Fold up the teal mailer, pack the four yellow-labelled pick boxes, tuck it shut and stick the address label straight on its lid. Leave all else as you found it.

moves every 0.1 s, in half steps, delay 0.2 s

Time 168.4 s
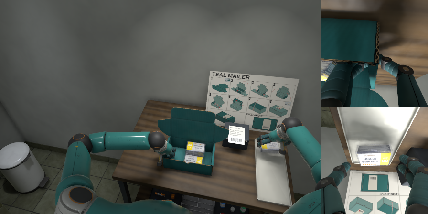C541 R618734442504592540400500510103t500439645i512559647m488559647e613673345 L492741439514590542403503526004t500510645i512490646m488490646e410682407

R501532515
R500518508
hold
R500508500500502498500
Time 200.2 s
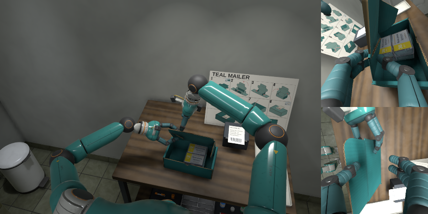C541 R513687438481597517533490594059t500461646i512538647m488538646e575646375 L505714443591542503478553418007t500513645i512489646m488489646e392692396

R497504495 L503500507468500495500t500501500i500496501m500498500
R497502495t500498500 L501500504466496494500t500501499m500498500
L499502504464494494500t500499499i500498500m500499500
R500502498 L499502506464492496500t500500499i500498500m500498500
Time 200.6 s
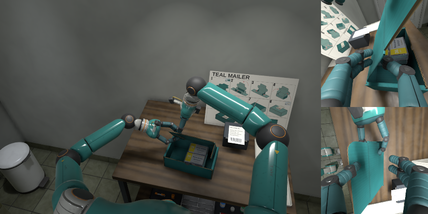C541 R511688436480596517533490594059t500462645i512538647m488538646e576646375 L506715444592537491478532408011t500516646i512488647m488488646e398695398

R500502498t500498500 L499504506466494496500t500503499i500495500m500494500
R499502498t500497500 L499504506466494496500t500504499i500495500m500494500e509502504
R499502498 L499504506464494496500t500507499i500492500m500491500
R499502496t500497500 L499504506464496496500t500508499i500492500m500492500
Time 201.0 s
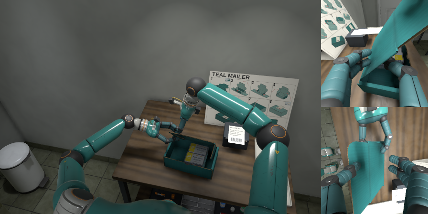C541 R511688436480596517533490594059t500462645i512538647m488538646e576646375 L505715445594531487484508402020t500520646i512484647m488483646e400696398

R499504496 L501506506466498496500t500507499
L501506506466498496500
R499506494 L501506504468498497500
R496512489 L501504504476498498500t500499500
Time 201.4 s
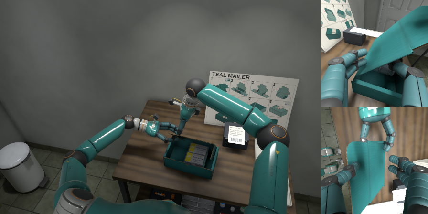C541 R511689435480596517533490594060t500460645i512538647m488538646e576646375 L505716446595525482486485402036t500529645i512477647m488476646e402697399

R495520487 L501502504486498499500t500497500
R493528484 Lt500499500i500502500m500502500
R495528487 L500498500498500500500t500489498i500509498m500509498
R498518491 Lt500480494i500516495m500517495
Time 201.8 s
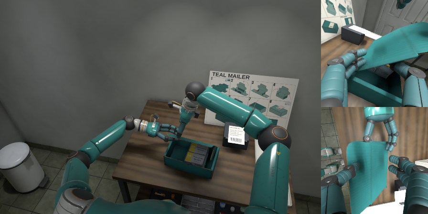C541 R510691433480596517533490594059t500461645i512538647m488538646e577647374 L505717447596521480487471405039t500531645i512476647m488474647e405699399

Rt500497501 Lt500477492i500516494m500519494
Lt500480494i500510497
Rt500495501 Lt500486496i500501500m500516496
Rt500493501 L497496503t500492498i500495502m500512497
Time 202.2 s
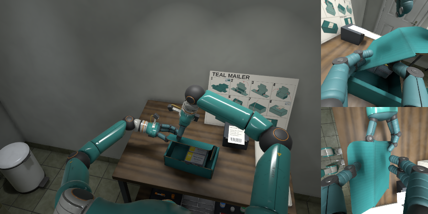C541 R510694431480596517534490594057t500464645i512538647m488538646e578649374 L506717446596521480486471405026t500526644i512491642m488474647e405699399

Rt500492501 Lt500495499i500493503m500510498
R499512494502502499500t500492501 Lt500498500i500492503m500508499
R499526487507508497500t500492501 Lt500498499i500493502m500506499
R499536487509508496500 Lt500498499m500505499
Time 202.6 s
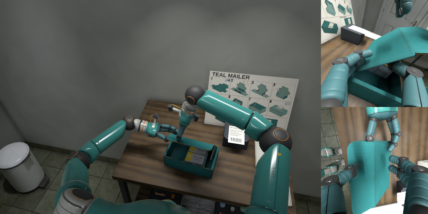C541 R510694431480596518534490594058t500463645i512538647m488538646e578649374 L505717446596521480486471405029t500527645i512487644m488475647e405699399

R498540489510504494500t500493501 Lt500498499i500497501m500504499
R499540496510502494500
R501540502512500494500e507510497 Lt500494499i500501500m500506499
R504538509512500494500
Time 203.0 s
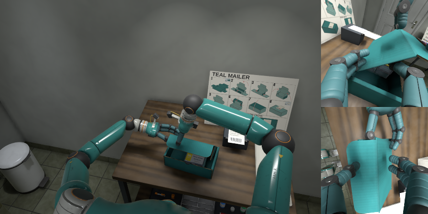C541 R510700429484596525538483591061t500459646i512538647m488538646e581651373 L505717447596521480486471405034t500529645i512482646m488475647e405699399

R507534516513500495500t500499500
R507528516511500496500 L500500500t500497499
Rt500502500 Lt500499499i500499500m500506498
Rt500502500 Lm500505499
